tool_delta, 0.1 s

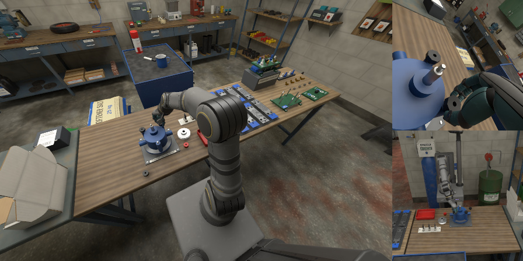R -193 529 483, 3 100 0, -82 2 58, 23, tips 13 21 104, 21 57 105, 5 57 105. Base. Camera 660, 0 78 63, 100 0 0

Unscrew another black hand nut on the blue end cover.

R501502499497502433486t501515496i499491497m499492497 B500500500
